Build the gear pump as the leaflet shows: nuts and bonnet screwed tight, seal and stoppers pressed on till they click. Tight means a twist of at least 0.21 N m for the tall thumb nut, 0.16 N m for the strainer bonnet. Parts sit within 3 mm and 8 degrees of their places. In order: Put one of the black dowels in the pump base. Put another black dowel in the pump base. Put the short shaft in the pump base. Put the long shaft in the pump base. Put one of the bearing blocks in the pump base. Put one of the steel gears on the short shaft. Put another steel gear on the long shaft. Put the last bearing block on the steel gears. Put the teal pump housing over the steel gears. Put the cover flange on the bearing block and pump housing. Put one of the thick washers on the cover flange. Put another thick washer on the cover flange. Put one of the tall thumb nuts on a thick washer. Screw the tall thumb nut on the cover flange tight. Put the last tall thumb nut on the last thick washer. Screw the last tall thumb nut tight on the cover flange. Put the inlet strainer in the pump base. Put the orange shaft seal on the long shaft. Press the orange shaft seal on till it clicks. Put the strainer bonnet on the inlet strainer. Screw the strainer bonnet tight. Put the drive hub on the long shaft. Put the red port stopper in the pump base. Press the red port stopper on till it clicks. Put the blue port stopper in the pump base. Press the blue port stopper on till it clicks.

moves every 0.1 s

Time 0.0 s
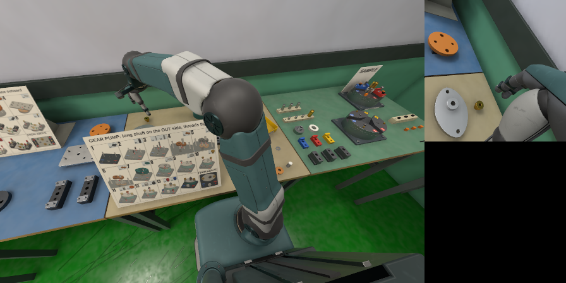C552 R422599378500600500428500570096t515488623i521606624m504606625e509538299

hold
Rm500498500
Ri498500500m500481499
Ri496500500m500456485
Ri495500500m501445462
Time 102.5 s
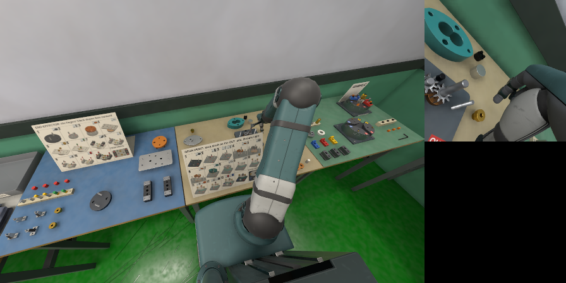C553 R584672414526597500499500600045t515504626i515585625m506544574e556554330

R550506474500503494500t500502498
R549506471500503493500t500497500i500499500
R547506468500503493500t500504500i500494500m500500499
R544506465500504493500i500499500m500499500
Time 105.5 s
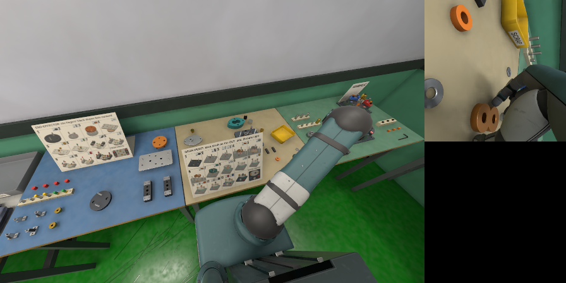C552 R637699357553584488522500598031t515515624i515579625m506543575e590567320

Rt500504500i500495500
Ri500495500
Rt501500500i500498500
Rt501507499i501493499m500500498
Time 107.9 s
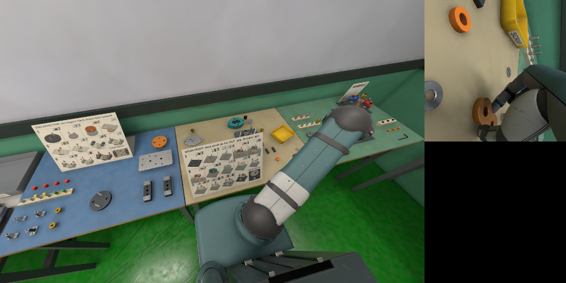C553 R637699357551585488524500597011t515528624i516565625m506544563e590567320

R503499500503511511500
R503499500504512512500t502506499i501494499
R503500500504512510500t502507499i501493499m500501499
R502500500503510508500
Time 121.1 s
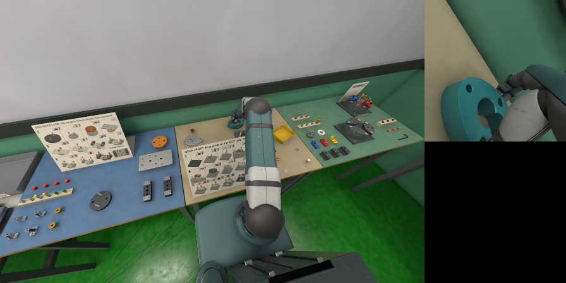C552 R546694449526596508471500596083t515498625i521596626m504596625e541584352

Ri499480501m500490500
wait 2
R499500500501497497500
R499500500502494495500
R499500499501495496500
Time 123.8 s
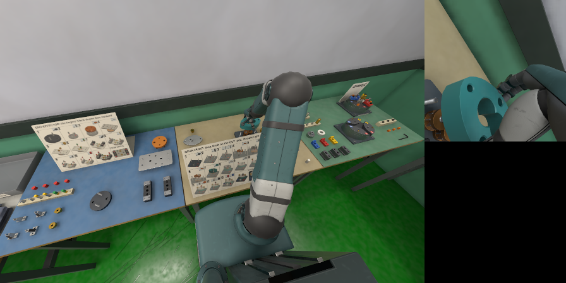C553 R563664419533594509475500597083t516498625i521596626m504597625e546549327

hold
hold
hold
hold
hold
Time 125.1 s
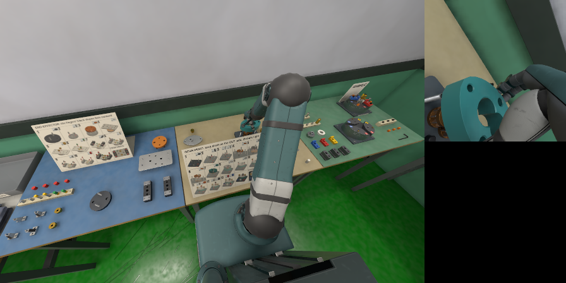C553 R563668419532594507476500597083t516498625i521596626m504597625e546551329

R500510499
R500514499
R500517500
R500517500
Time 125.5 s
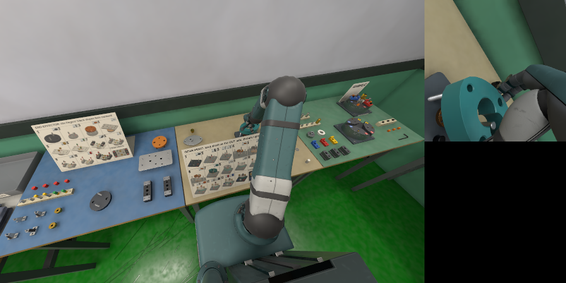C553 R563675418532594507476500597083t516498625i521596626m504597625e547554333

R500517499i499478501m501489500
R500516499
R500516499
R500517499
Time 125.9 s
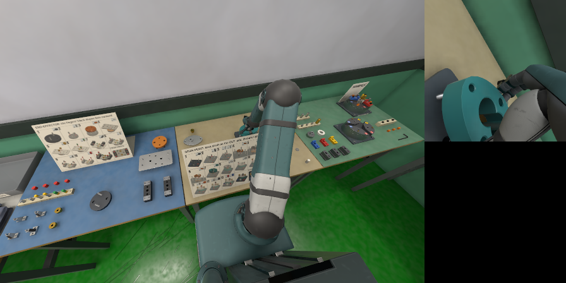C552 R564681419532594509476499597083t515498625i521596626m504597626e548559337

R500523498
R500521500
R499508499500500500500
hold
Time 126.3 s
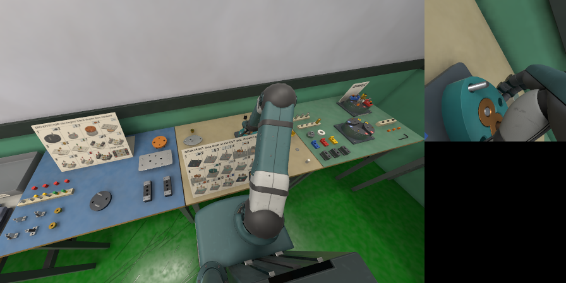C553 R563689419532594508476500597083t515498625i522596626m505597626e549564341

hold
hold
hold
R500500500t500515501i499489501m500494500
Rt500499500i500499500m500499500
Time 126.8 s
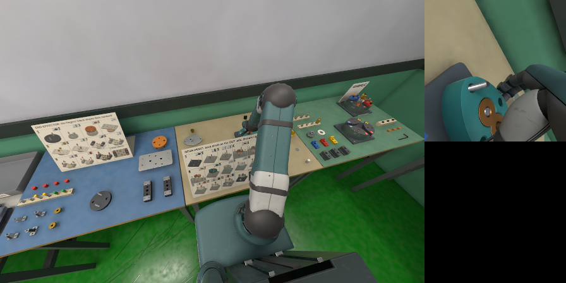C553 R563689419532594507476500597083t515498625i522596626m505597626e549564341

Rt500498500i500502500m500502500
Rt500497500i500504500m500504500
Rt500497500m500505500
Rt500498500i500503500
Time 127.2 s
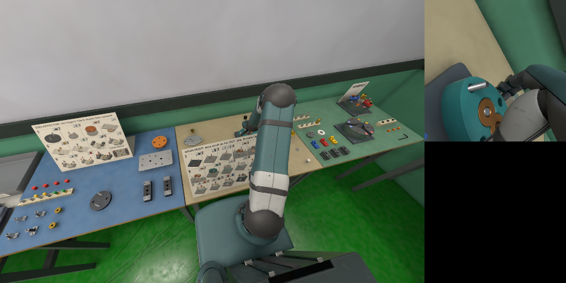C552 R563689419532594508476500597093t515493625i522601625m505602626e549564341

Rt500498500i500502500
hold
Rt500498500
hold
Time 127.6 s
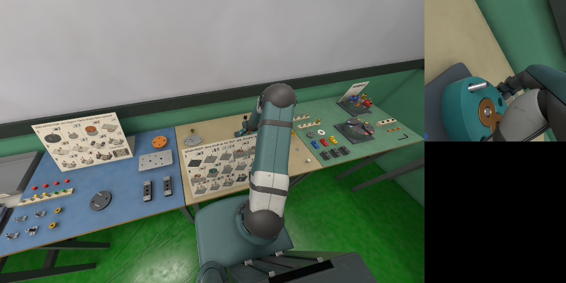C552 R563689419532594508476500597096t515491624i522603625m505603626e549564341

R500495500
R500485500
R500475499i499501500
R500468500
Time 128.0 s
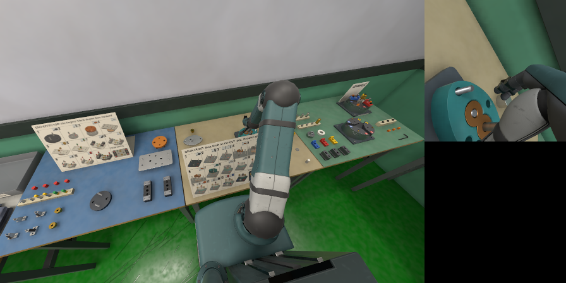C553 R563681419532594508476500597096t515491624i521602625m505603626e548560338

R500469500
R500473500
R501481500
R501491500
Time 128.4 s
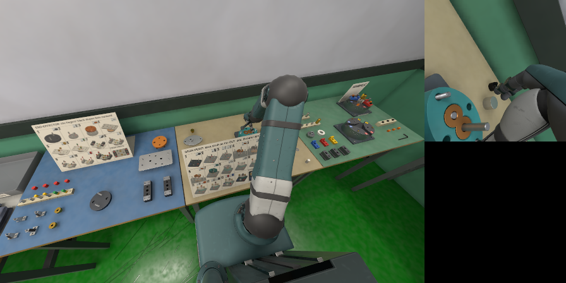C552 R563671419532594508476500597096t515491624i521602626m505603626e547553332

hold
hold
hold
hold
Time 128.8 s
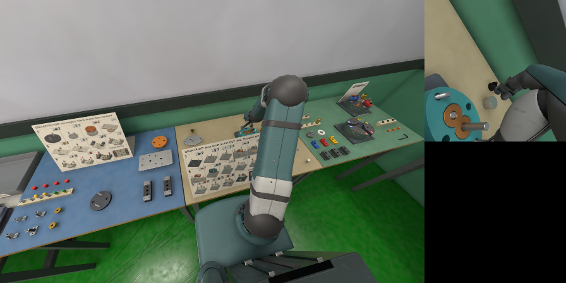C552 R563671419532594507476500597096t515491624i521602626m505603626e547553331

hold
Rt500499500i499502499m499483498
Rt500498500i496503499m500457484
Rt500498499i495504498m501446461
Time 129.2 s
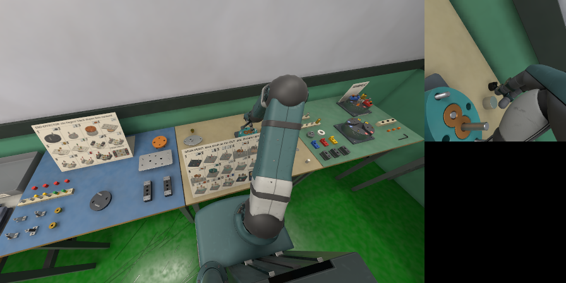C552 R564671419532594507476500597081t515489624i518602625m504571617e547553331

Rt500498499m502462454
Rm502484466
Rt500499500
Rm500499495
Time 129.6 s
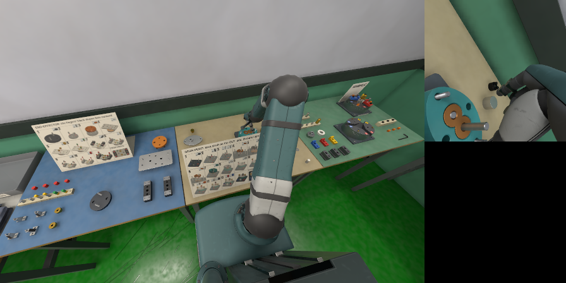C553 R564671419532594508476500597070t515487623i516602625m506544575e547553331

hold
hold
hold
R485501498500496499500t500511501i499488500
R468502496501492498500
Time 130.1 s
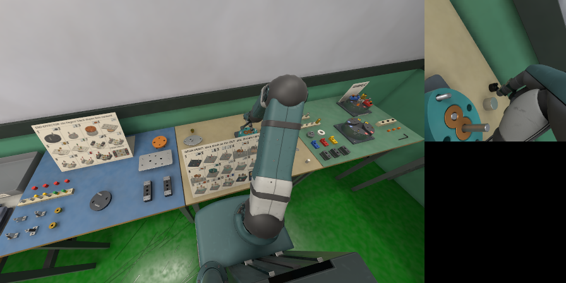C553 R561671418532594508474500597066t515490624i515600625m506544574e546553331

R457503495501489497500t500514501i500489500
R451503494501487497500t500512500i500490500
R448504493501486497500t500513500i500488500
R447504493502486497500t500512500i500489500
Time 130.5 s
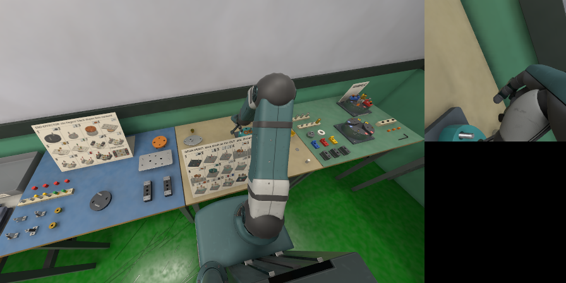C553 R541673416535592516456500590041t515507624i515583626m506544574e538551331

R447504494502486498500t500504500i500498500
R447505494502486498500t500513499i501489499m500500498
R447505493502486498500t500503500i500498500m501500500
R447505493502486498500t500502500
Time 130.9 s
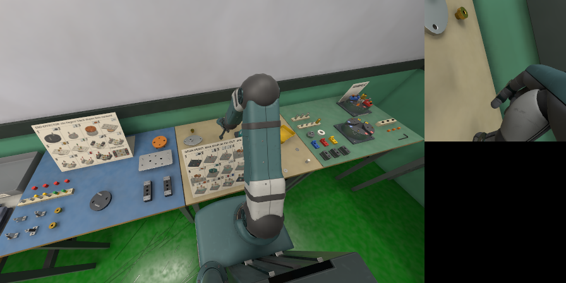C553 R519675414534590527439500579025t515519624i515573625m506544573e528552331

R447506493502487498500t500498500m500500501
R447506493502487498500
R447507493502487498500
R448508493503487498500
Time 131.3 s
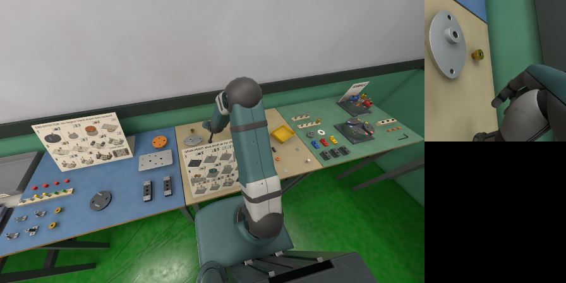C552 R496677411531588536424500565028t515517624i515576625m506544574e518555331

R448508493503487498500
R447509493503487498500
R448511492503488499500
R451514492503489499500
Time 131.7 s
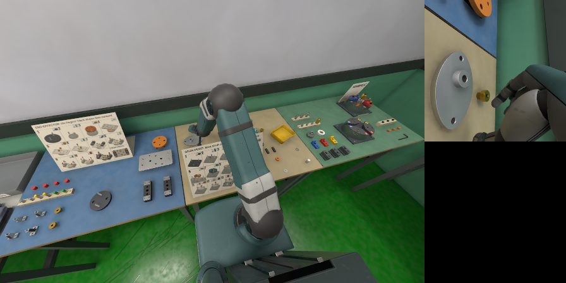C552 R474681409526585545413500549028t515517624i515576625m506544574e508560332

R461517494502491499500
R472517496502494500500
R485511497
R494503498
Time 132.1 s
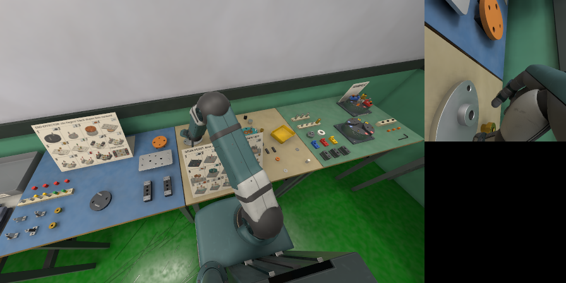C553 R462688408522584550409500540028t515517624i515576625m506544574e501566333

R499500499500499500500
hold
R500500500500500500500
R500501500
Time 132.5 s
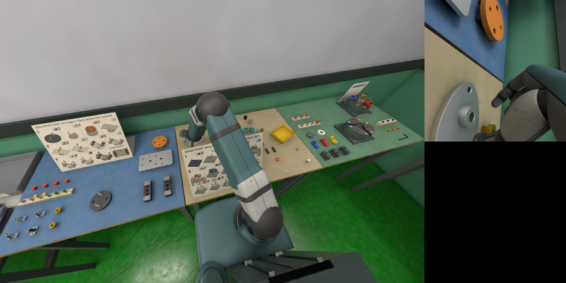C553 R462688408522584550408500540028t515517624i515576625m506544574e501566334

R500508499
R500515499
R500518500
R501517500
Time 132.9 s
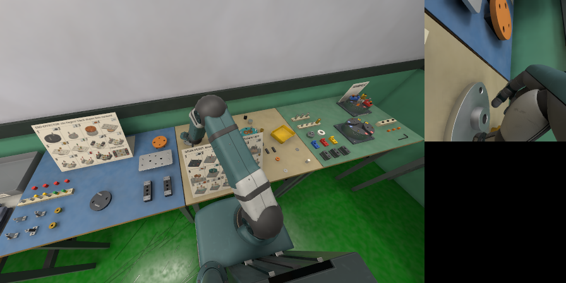C553 R462694407522584550408500540028t515517624i515576625m506544574e499570336

R500509500
R500503500
R500500499
hold
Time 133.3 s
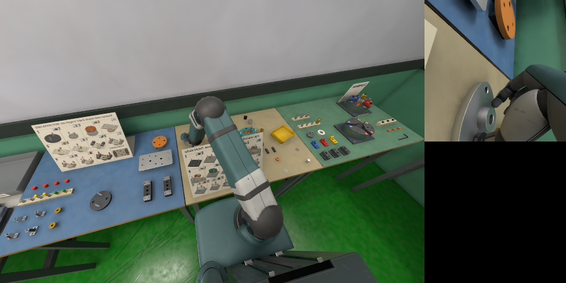C552 R462696407522584550408500540028t515517624i515576625m506544574e499572337

Rt500505500i500495500
hold
Rt500505500i500495500
Rt500504500i500495500
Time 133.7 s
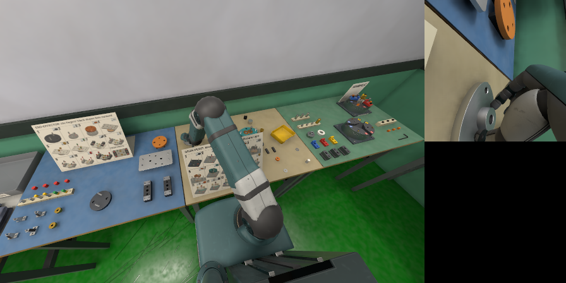C553 R462696407522584550408500540021t515521624i515572626m506544574e499572337

Rt500504500i500495500
Ri500494500
Rt500504500i500497500
Rt500499500
Rt501511497i502487496m500500499
Rt502523493i504475491m500500497
Rt503531489i505468487
Rm500500497
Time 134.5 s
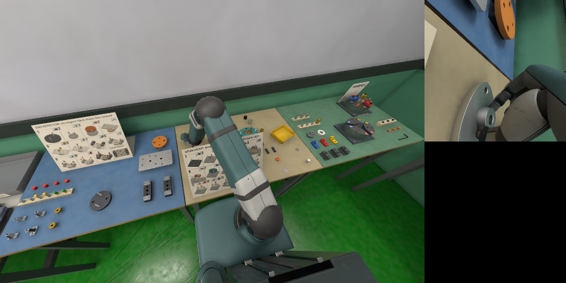C553 R462696407522584550408500540014t516526624i516566625m506544571e499572337

Rt503531489m500500497
Rm500500497
Rm500500497
R500500500499501500500
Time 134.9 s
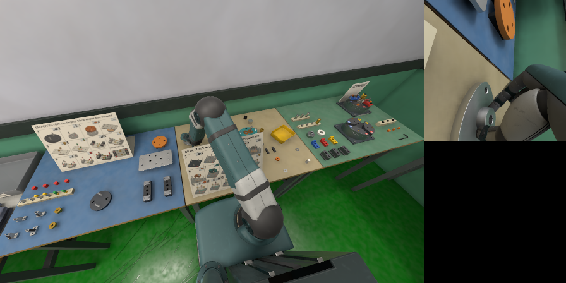C553 R462696407522584550408500540014t515526624i516566625m506544568e499572337

R500500502496504502500m500500497
R501499503492507504500
R501499504490511505500m500500497
R501499505489513507500
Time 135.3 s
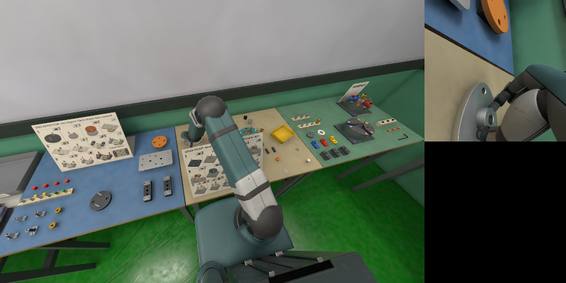C552 R462696408522591537414500551014t514526624i516566625m506544565e500571337

R501499505489514507500
R501499505490514507500t505531488m500501498
R501499504490514508500
R502500504491515508500
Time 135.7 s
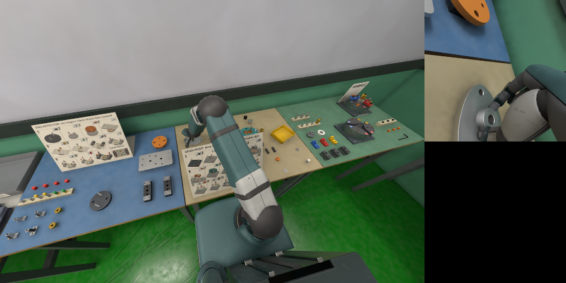C552 R462696409517597518427500569014t513526624i516566625m506545563e501572338

R503500504492515508500
R503500504492515508500
R503500504493516509500t507531488
R503500503494516509500
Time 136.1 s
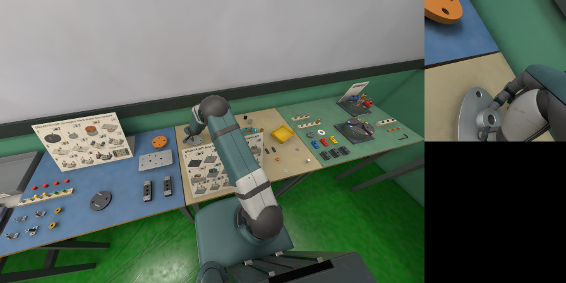C552 R462696410506600504446500584014t513526624i517566625m506545562e502572339

R504500503494516509500
R504500503495516510500
R504500503496516510500
R504500502496515510500
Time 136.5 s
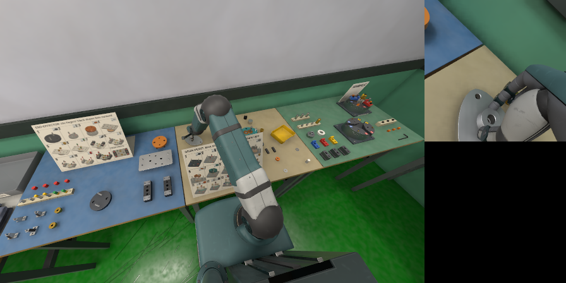C553 R463696411491600497467500594014t514526624i517566625m506545562e503573339

R504500502497515510500
R504500501497516511500t508530488
R505501501498516512500
R505501501499515512500
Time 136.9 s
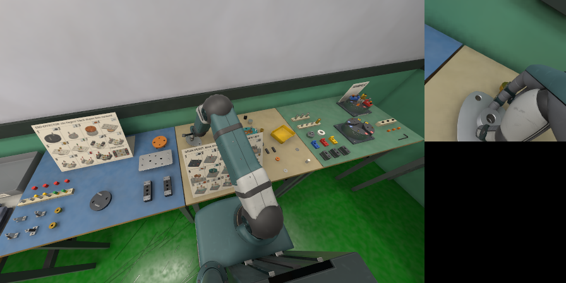C552 R464696411473596498490500599014t517526624i516566625m506545562e505573340

R504501501499514512500
R504501500499514512500
R504501500500514513500
R505501499501513513500
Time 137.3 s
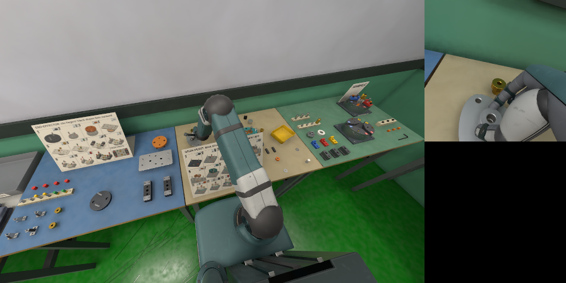C553 R465696412456589505511500599013t518527624i516566625m506545562e506573341

R504501499502511512500
R502501499502508510500t502529489
R501500499501505506500
hold
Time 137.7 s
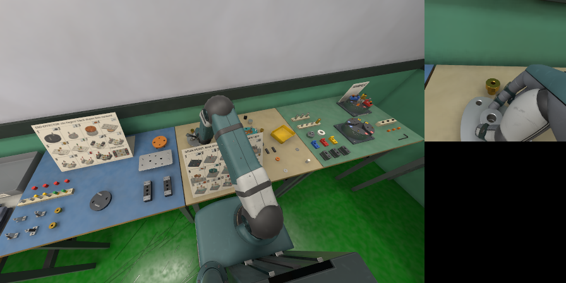C553 R465696412446583512521500598013t518527624i516566625m506545562e506575342

hold
R500500500
Rt502522493i503477492
Rt501508498i501492498
Rt500499500i500501500
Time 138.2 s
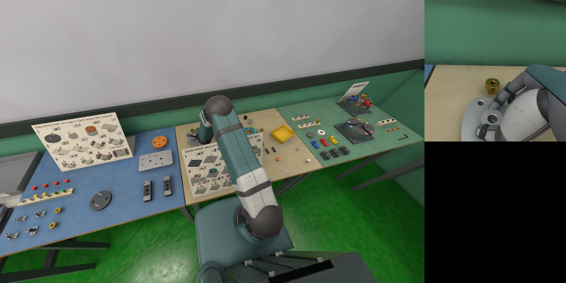C552 R465696412446583512521500598013t517527624i517566625m506545562e506575342

Rt500497500i500503500
Rt500496500i500505500
Rt499490500i499511500m500499505
Rt498492500i499509500m500499506
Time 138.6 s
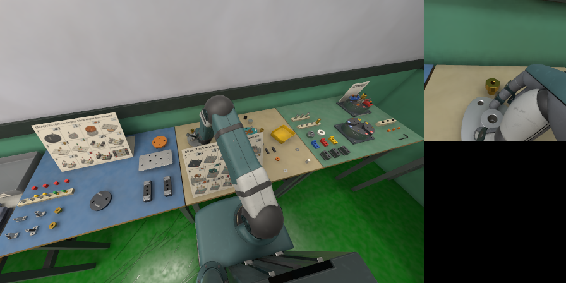C553 R465696412446583512521500598022t517521624i516572626m506544563e506575342

Ri499505500m500501507
Rt499499501m500500506
Rm500500505
R500500500500499499500t500501500m500499504
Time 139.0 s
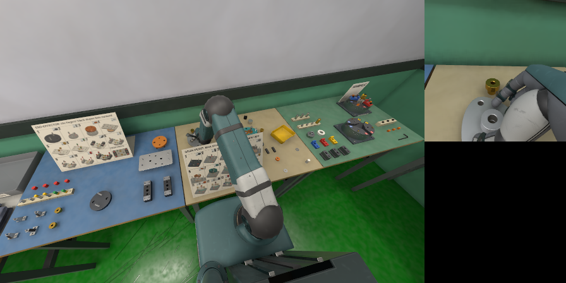C553 R465696412446583512521500598029t515516625i515577626m506544572e506575342

R500499501499496495500
R499499501498493491500
R498499501498490489500t499500500
R498498501499488487500
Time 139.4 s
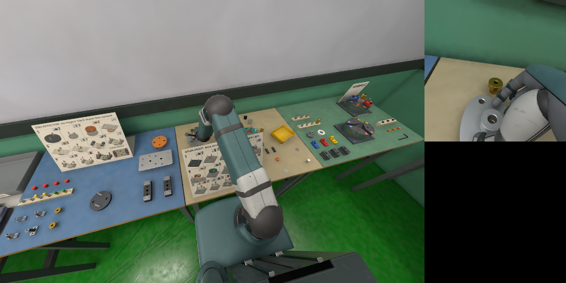C552 R465696412455589505512500599028t516517624i515577626m506544574e506573341

R498498501499487487500
R498499501500486487500
R498499501501486487500
R497499501501486488500
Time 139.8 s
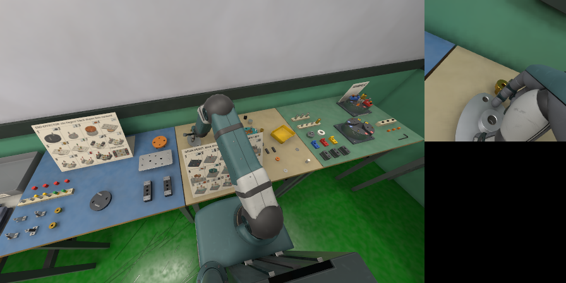C553 R465696412474596498491500600028t515517624i515577626m506544574e505573340

R497499500501485488500
R498499500502485489500
R498499500503485490500
R498500500504485490500
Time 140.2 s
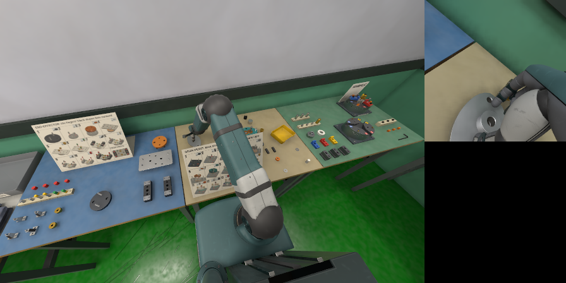C553 R465695412491600497468500595028t515517624i515577626m506544574e504573340

R498500499504485490500
R498500499505485490500
R498500499505485491500
R498500498506485491500
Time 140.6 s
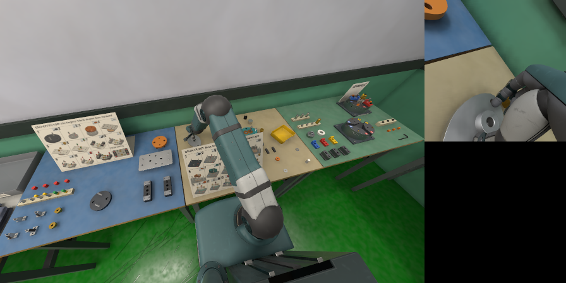C552 R464696412506600504447500585028t515517624i515577626m506544574e503573340

R498500498507485491500
R498500499507485491500
R499500498507485491500
R499500498508485492500
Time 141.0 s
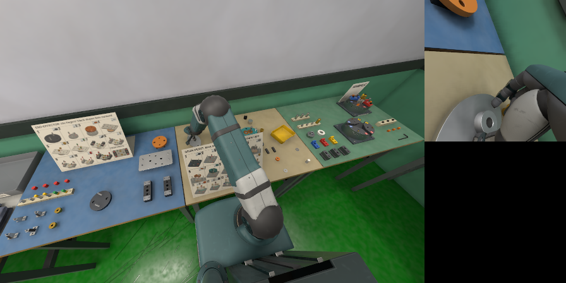C553 R464696412517597517429500570028t515517624i515577626m506544574e502572339

R499500498509486492500
R499501497510486493500
R499501497511486493500
R500501498511487493500
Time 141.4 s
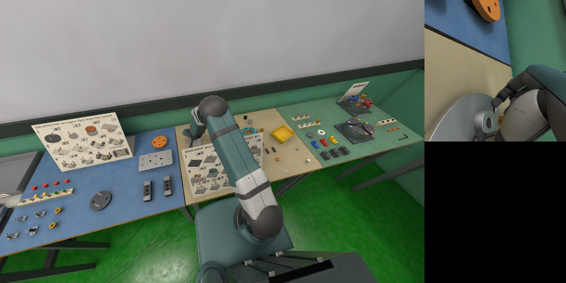C553 R464695412523590536415500553028t515517624i515577626m506544574e501572338

R500501498510490494500
R500501498508492496500
R500501499505496498500
hold
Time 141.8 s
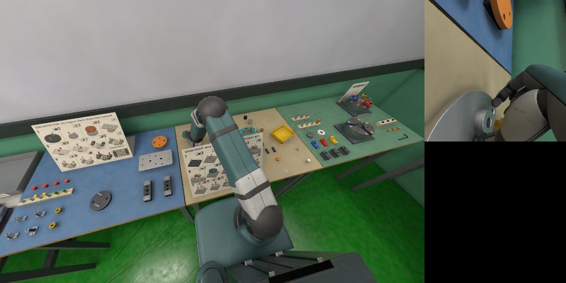C552 R464696412523584549410500543028t515517624i515577626m506544574e500573338

hold
R500499500500500500500
R501499500
R503500499
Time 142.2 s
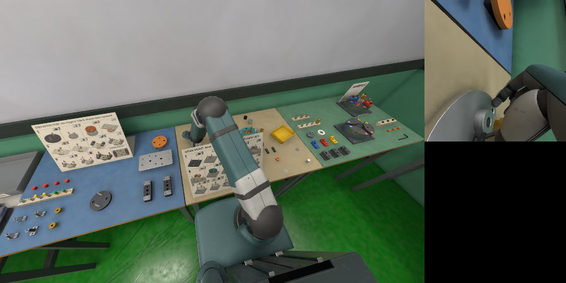C552 R464695411523584550410500543028t515517624i515577626m506544574e500573338

R504500498
R503500498
hold
hold
hold
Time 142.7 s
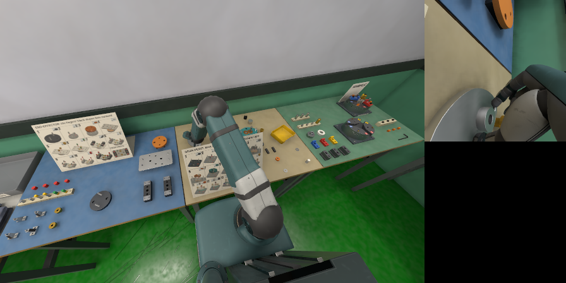C553 R465696411523584550410500543028t515517624i515577626m506544574e501572338

R501500501500500500500t500505500i500495500
hold
Ri500495500
Rt500504500i500494500
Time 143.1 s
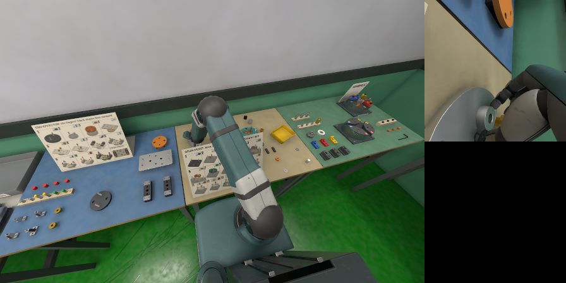C553 R465696411523584550410500543021t515521624i515572626m506544574e501572338

Rt500504500i500494500
R500500500t500504500i500494500
Rt500504500i500499500
Rt500505499i500493498
Rt501517495i502482494m500500498
Rt503528491i505471489m500500497
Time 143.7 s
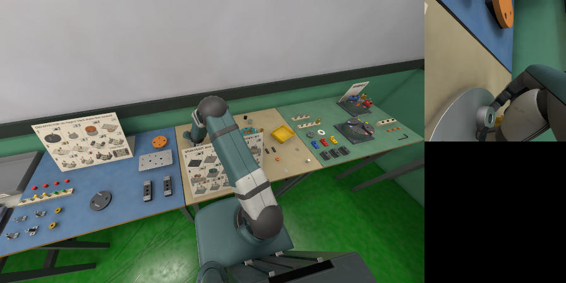C553 R465696411523584550410500543015t515525624i515567625m506544574e501572338

Rt503531489i505469487m500500497
Rm500500497
Rt501531488m500500497
Rt503531488m500500497
